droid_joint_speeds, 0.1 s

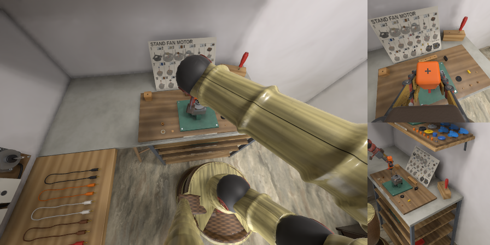R joints -39 -34 22 115 -35 53 63, 424 154 278, 63 -8 -77, -14 -99 0, 41. Torso joints 25. Camera 36 194 677, 48 2 -88, 3 -100 0

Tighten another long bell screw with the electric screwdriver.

[0.00, 0.00, 0.01, 0.01, -0.01, -0.02, 0.02, 0.77, -0.001]
